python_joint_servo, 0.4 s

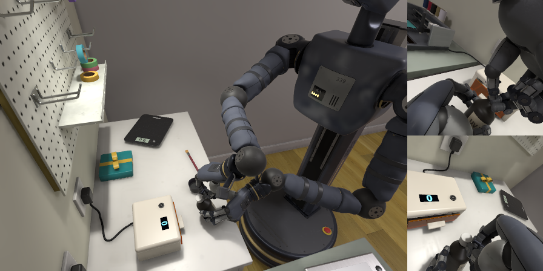R joints 71 -6 -75 59 34 -116 119, 600 -1 104, -1 0 -100, 40 -91 0, 0, tips 26 50 118, 19 52 121, 6 49 119, -10 43 56, -22 42 51. L joints 16 12 -41 99 -24 -48 120, 601 5 56, 58 -68 -44, -76 -65 0, 40, tips 22 -22 124, 23 -79 126, 6 -75 125, -10 -43 56, -22 -42 51. Torso joints 632. Camera 860 344 690, -44 -64 -63, -83 55 3
right.servo_j([1.247, -0.098, -1.306, 1.033, 0.590, -2.017, 2.073])
right.gripper.move(0.000)
right.move_thumb(0.026, 0.050, 0.118)
right.move_index(0.019, 0.052, 0.121)
right.move_middle(0.006, 0.049, 0.119)
right.move_ring(-0.010, 0.043, 0.056)
right.move_little(-0.022, 0.042, 0.051)
left.servo_j([0.283, 0.205, -0.707, 1.735, -0.419, -0.830, 2.090])
left.gripper.move(0.040)
left.move_thumb(0.022, -0.022, 0.124)
left.move_index(0.023, -0.079, 0.126)
left.move_middle(0.006, -0.075, 0.125)
left.move_ring(-0.010, -0.043, 0.056)
left.move_little(-0.022, -0.042, 0.051)
torso.move(0.632)

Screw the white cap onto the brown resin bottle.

right.servo_j([1.286, -0.140, -1.343, 0.930, 0.663, -2.018, 2.173])
right.move_thumb(0.015, 0.035, 0.124)
right.move_index(0.024, 0.056, 0.125)
right.move_middle(0.007, 0.053, 0.125)
right.move_ring(-0.010, 0.040, 0.066)
right.move_little(-0.021, 0.039, 0.060)
left.servo_j([0.274, 0.206, -0.710, 1.742, -0.431, -0.825, 2.092])
left.gripper.move(0.025)
left.move_thumb(0.014, -0.048, 0.116)
left.move_index(0.022, -0.057, 0.121)
left.move_middle(0.005, -0.060, 0.120)
left.move_ring(-0.011, -0.042, 0.056)
